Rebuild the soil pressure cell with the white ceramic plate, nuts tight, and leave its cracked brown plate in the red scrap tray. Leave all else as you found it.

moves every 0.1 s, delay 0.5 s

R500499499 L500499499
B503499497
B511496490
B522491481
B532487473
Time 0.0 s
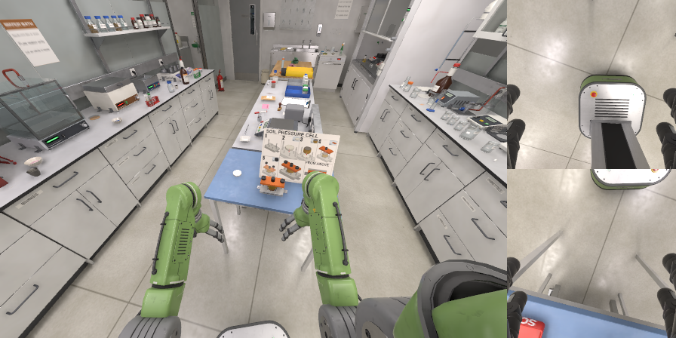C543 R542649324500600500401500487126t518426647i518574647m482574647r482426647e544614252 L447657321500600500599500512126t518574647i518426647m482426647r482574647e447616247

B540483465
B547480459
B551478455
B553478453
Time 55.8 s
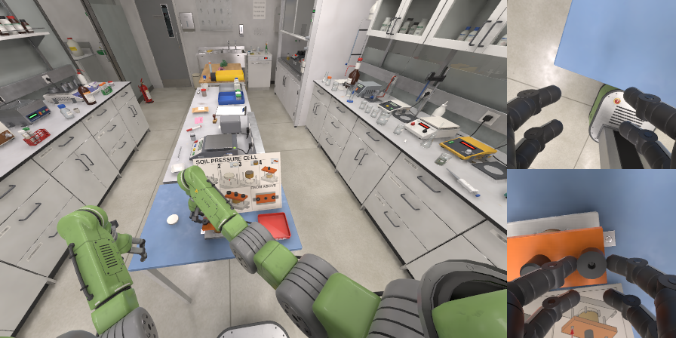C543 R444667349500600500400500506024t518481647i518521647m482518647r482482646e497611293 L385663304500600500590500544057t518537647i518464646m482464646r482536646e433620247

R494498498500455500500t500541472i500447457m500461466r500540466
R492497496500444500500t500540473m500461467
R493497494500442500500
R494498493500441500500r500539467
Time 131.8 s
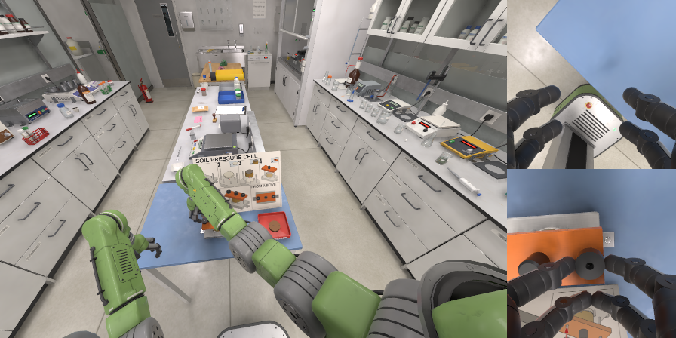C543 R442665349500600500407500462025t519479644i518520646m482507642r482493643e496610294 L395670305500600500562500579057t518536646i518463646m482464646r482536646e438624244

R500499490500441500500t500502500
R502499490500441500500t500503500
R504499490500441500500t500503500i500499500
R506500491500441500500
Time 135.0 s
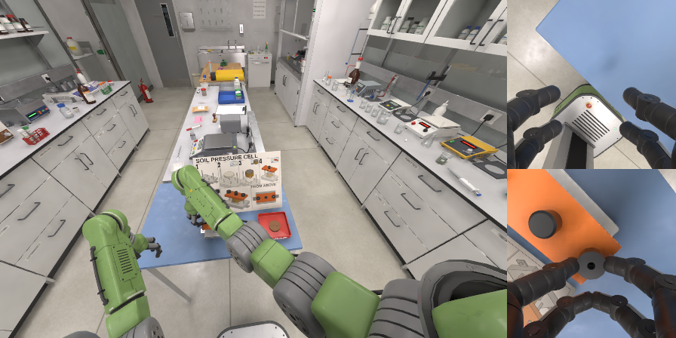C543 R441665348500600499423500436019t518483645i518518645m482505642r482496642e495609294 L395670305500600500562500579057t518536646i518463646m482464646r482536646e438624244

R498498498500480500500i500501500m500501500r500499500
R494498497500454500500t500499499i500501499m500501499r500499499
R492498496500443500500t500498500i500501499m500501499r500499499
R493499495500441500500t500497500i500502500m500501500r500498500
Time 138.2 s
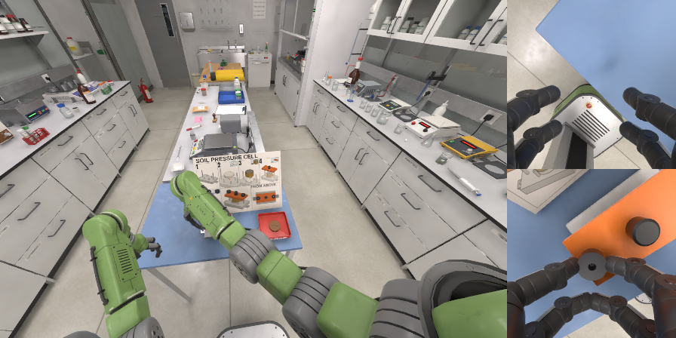C543 R441665341501600500577499437019t518483645i518518646m482503640r482494641e497611289 L395670305500600500562500579057t518536646i518463646m482464646r482536646e439624244

R504499507501559500500
R506498506500558500500
R507499505500558500500
R508499503500559500500
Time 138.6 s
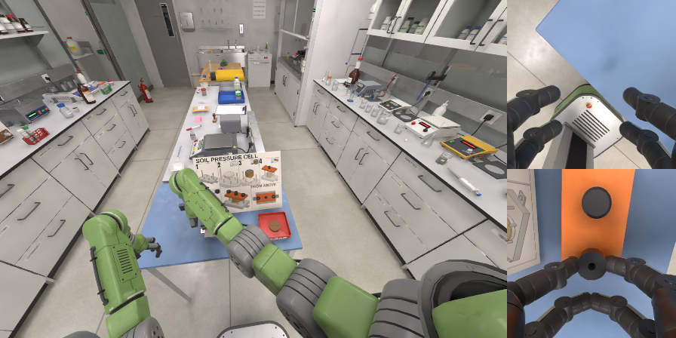C543 R439666345500600499490499401019t519483645i518518646m482503641r482494641e495609291 L395670305500600500562500579057t518536646i518463646m482464646r482536646e439624244

R510498501501559500500
R509499500501554500500t500529485i500458475m500472481r500529480
R506498499500536500500t500510496i500484494m500489495r500511495
R503498498500512500500t500499500i500500501m500500501r500500501
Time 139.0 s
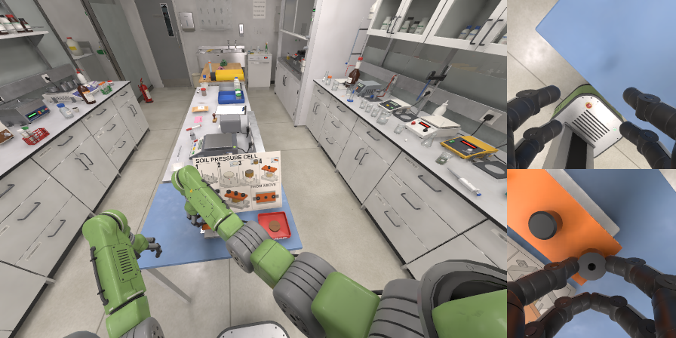C543 R441666348500600500424500436019t518483645i518518646m482503641r482494641e495609293 L395670305500600500562500579057t518536646i518463646m482464646r482536646e438624244

R498498498500480500500t500499500i500501500m500501500r500499500
R494498498500454500500t500499500i500501500m500501499r500499499
R493498496500443500500t500499499i500501499m500501499r500499499
R493498494500441500500t500498499i500503499m500502499r500498499
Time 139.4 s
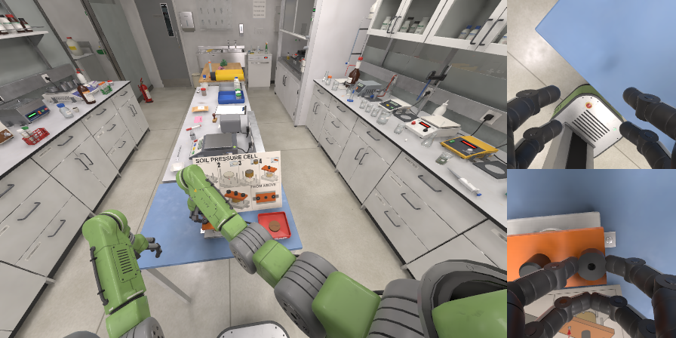C543 R444665349500600500400500504020t518483646i518518646m482504641r482494642e497612293 L395670305500600500562500579057t518536646i518463646m482464646r482536646e438624244

R495499493500441500500m500502500
R496498492500441500500t500499500i500501500r500499500
R498499491500441500500m500504501r500496501
R500500490500441500500t500500501m500510503r500492503
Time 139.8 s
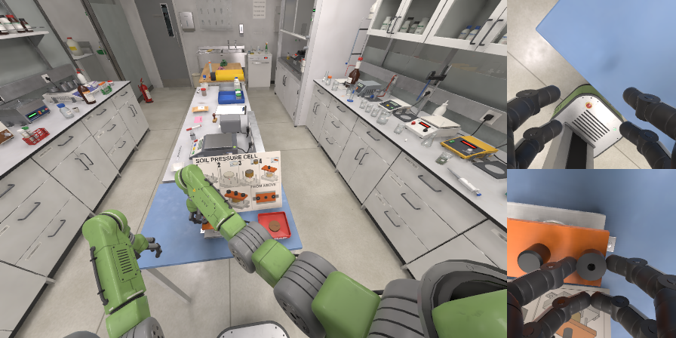C543 R441665348500600500418500443026t518479646i518521646m482506641r482491642e496610293 L395670305500600500562500579057t518536646i518463646m482464646r482536646e438624244

R502500490500441500500m500511504r500491504
R504499490500441500500t500500501i500500501m500510504r500492503
R506499491500441500500m500507503r500494502
R508499492500441500500t500499500
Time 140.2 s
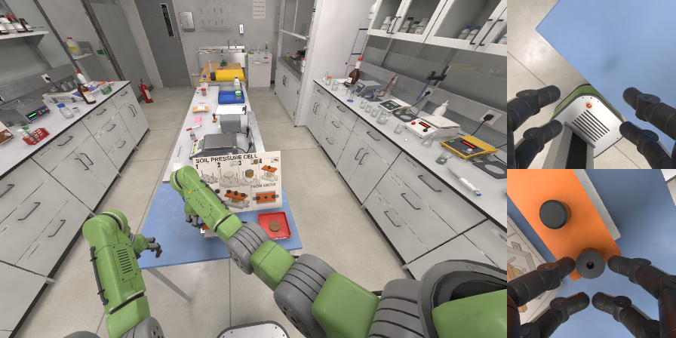C543 R439665345500600500482500402029t518478645i518523646m482508641r482489642e495609292 L395670305500600500562500579057t518536646i518463646m482464646r482536646e438624244

R509499494500441500500
R510500496500442500500t500503500i500497500m500497500r500502500
R510501498500442500500t500505500i500494500m500495500r500505500
R509501499500445499500m500495500
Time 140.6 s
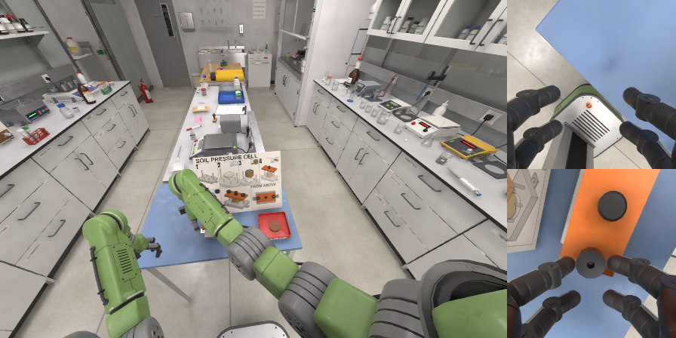C543 R440665341500600500573500431029t518478647i518523647m482521646r482479646e496611289 L395670306500600500562500579057t518536646i518463646m482464646r482536646e438624244

R506500500500465499500t500499500i500494500m500495500r500504500
Rt500509497i500486495m500488496r500511496
Rt500528486i500461477m500464478r500536479
Rt500542472i500447455m500451457r500549459
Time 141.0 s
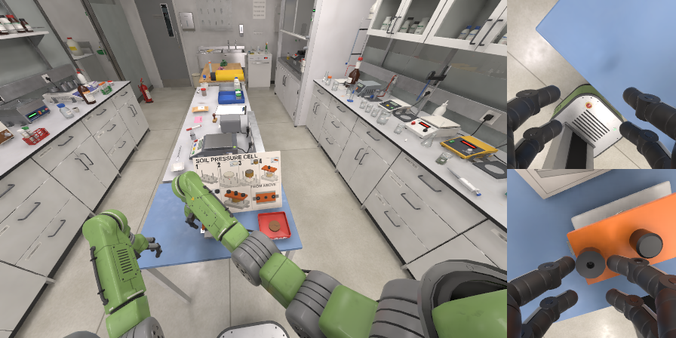C543 R444665340500600500599500512024t518480647i518520647m482519647r482481646e500611287 L395670306500600500562500579057t518536646i518463646m482464646r482536646e438624244

Rt500542470i500446452m500459462r500541463
Rt501541473i500446456m500461467r500539467
Rt501540474i500447456r500538468
R501498498500500501500
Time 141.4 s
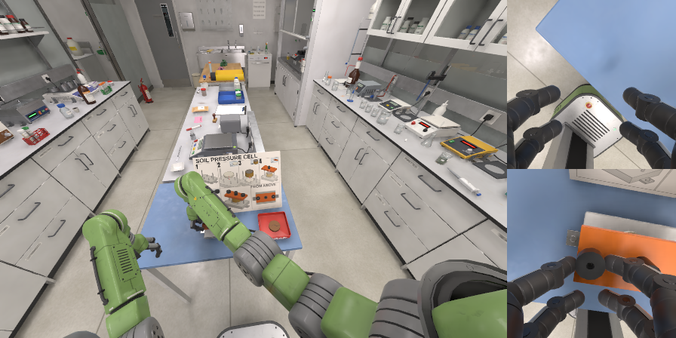C543 R445666340500600500595500532020t518481646i518518647m482505642r482494642e500610287 L395670306500600500562500579057t518536646i518463646m482464646r482536646e438624244

Ri500447457m500462468r500538469
Rt499539475
hold
hold
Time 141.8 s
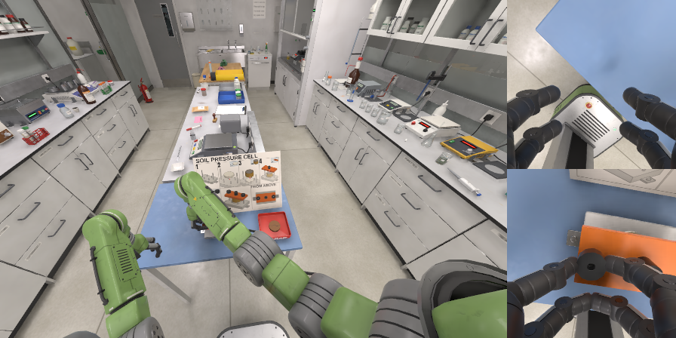C543 R445666340501600500595499532019t519483645i518518646m482504641r482495641e500611287 L395670306500600500562500579057t518536646i518463646m482464646r482536646e438624244

R497497498500524500500t500538476i500448458m500463469r500537470
R493497498500548500500
R491497500501557500500
R492498501501558501500
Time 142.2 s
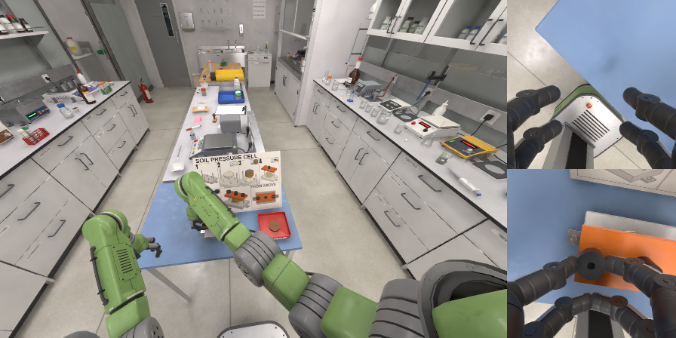C543 R445666340500600500595500532019t518483645i518518646m482504641r482495641e500611286 L395670305500600500562500579057t518536646i518463646m482464646r482536646e438624244

R493497503501559501500
R494497505501559500500
R496498507501558500500
R498497507501558501500
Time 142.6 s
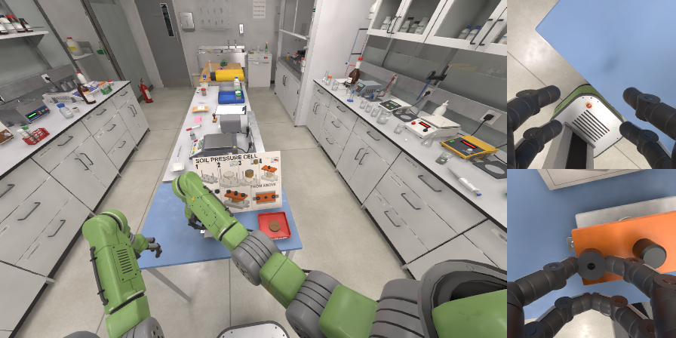C543 R442666340501600500597499476019t518483645i518518646m482504641r482495641e498611287 L395670305500600500562500579057t518536646i518463646m482464646r482536646e438624244

R500497508501558501500
R501498508500558500500
R504497507500559500500
R505497507501559500500
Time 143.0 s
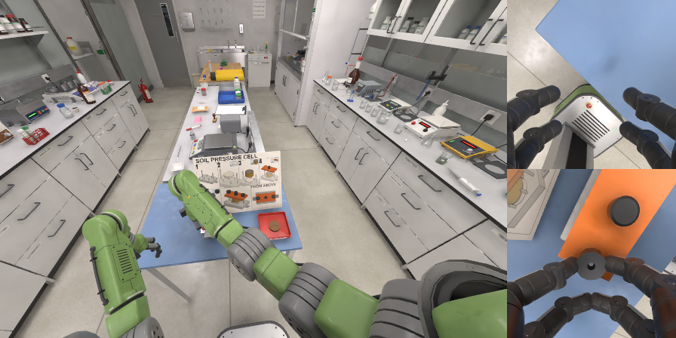C543 R439666343501600500533499406019t518483645i518517646m482504641r482495641e495610290 L395670305500600500562500579057t518536646i518463646m482464646r482536646e438624244

R507498505501558500500
R509497504501558500500
R510498502500559500500
R509498500500555500500t500530483i500456471m500470478r500530479
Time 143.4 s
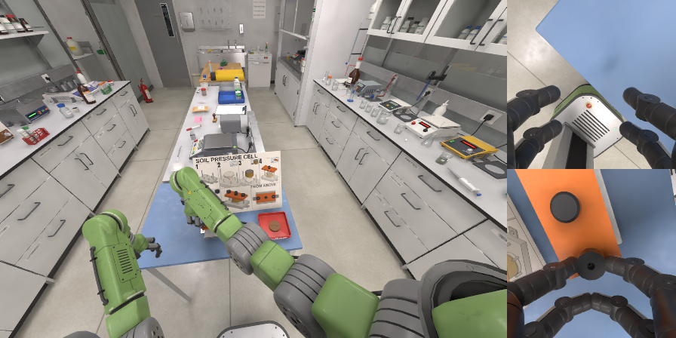C543 R440666347500600499448499415019t518483645i518517646m482504641r482495641e495609292 L395670305500600500562500579057t518536646i518463646m482464646r482536646e438624244

R507497499500536500500t500511496i500483494m500488495r500512495
R503497498500511500500t500499500i500500501m500500501r500500501
R498497498500480500500t500499500i500501500m500501500r500499500
R494497497500454499500t500499499i500501499m500501499r500499499
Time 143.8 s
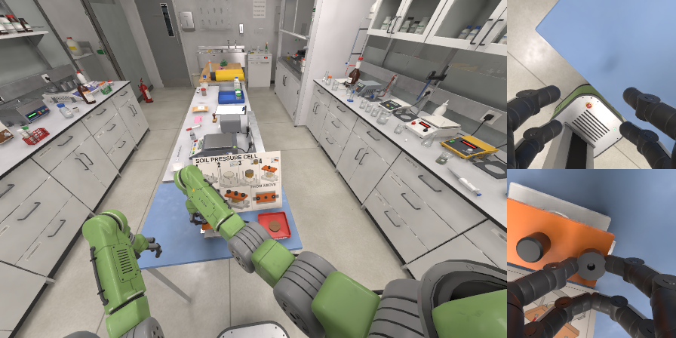C543 R442666349500600500403500475019t518483645i518517646m482504641r482495641e496611293 L395670305500600500562500579057t518536646i518463646m482464646r482536646e439624244

R492498496500443499500t500499500i500501499m500501499r500499499
R493499494500441500500t500498499i500502499m500502499r500498499
R495500492499441500500
R497499492500441500500r500499500
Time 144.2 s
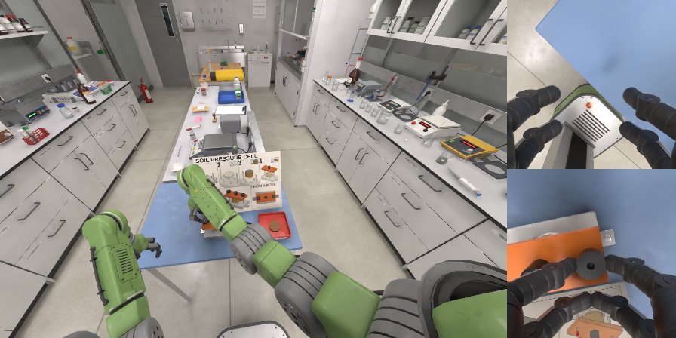C543 R443665349500600500400500493024t518480646i518520647m482506643r482493642e497612293 L395670305500600500562500579057t518536646i518463646m482464646r482536646e438624244

R498499491500441500500
R500499490500441500500t500500501m500508503r500493503
R502499490500441500500i500501500m500511504r500490504
R504499490500441500500m500511504r500490504
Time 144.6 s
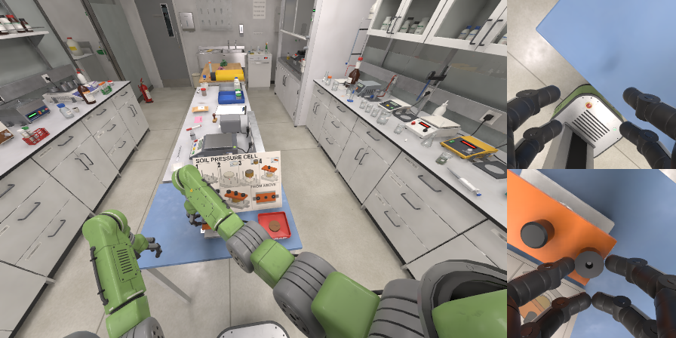C543 R440665347500600500441500419028t518477645i518521646m482508641r482491641e495609293 L395670305500600500562500579057t518536646i518463646m482464646r482536646e438624244

R506500491500442500500t500500501m500508503r500493503
R508500492500442500500r500495502
R509499494500441500500m500503501
R509499496500441500500t500502500i500498500m500498500r500502500
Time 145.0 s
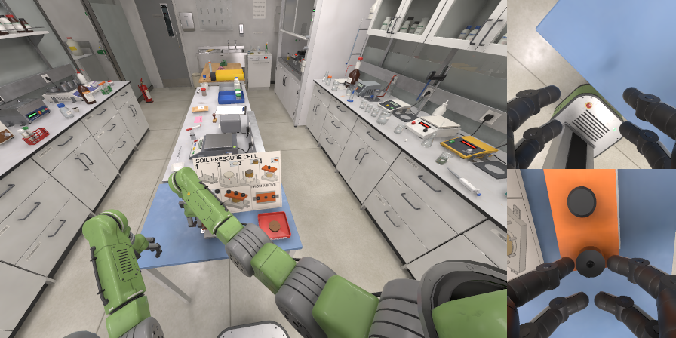C543 R439665343500600500537500407029t518477646i518522646m482516644r482484644e495610291 L395670305500600500562500579057t518536646i518463646m482464646r482536646e438624244

R510500498500441500500t500505500i500496500m500495500r500505500
R510501499500445500500r500505500
R506501500500466500500t500505500i500496500m500495500r500505500
R503500499500488499500t500509497i500487496m500488496r500513495
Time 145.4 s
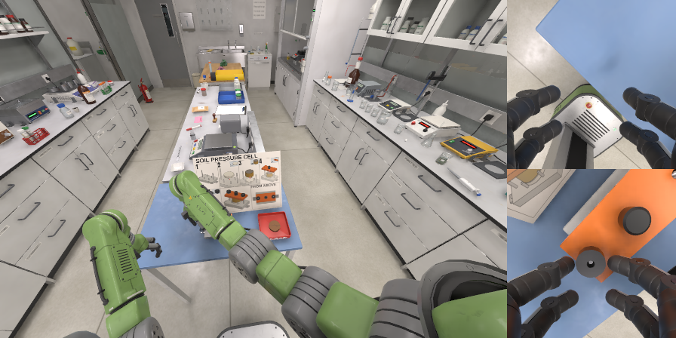C543 R442665340500600500595500469030t518477647i518523646m482522647r482478647e498611288 L395670306500600500562500579057t518536646i518463646m482464646r482536646e438624244

Rt500527486i500462479m500464479r500536478
R501500499500500500500t500541472i500447457m500451458r500549458
R501499499t501539473i500448459m500461466r500538467
R501498499500504500500t501537476i500449462m500463470r500536471
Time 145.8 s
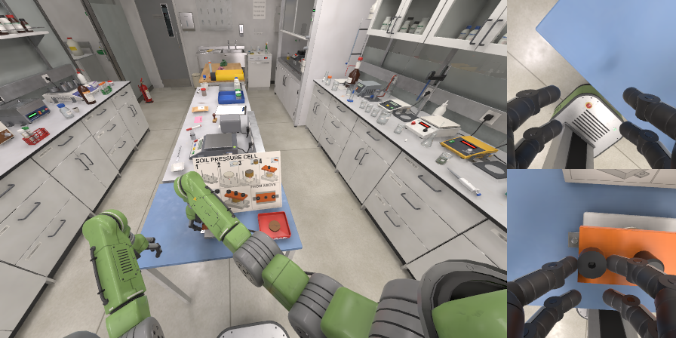C543 R444665340500600500595500530024t518481647i518521647m482517647r482483647e500611287 L395670306500600500562500579057t518536646i518463646m482464646r482536646e438624244

R497498499500525500500i500449463m500463471r500536472
R493498499500547501500i500449462m500463470
R492498501501556501500
R493498502501558500500
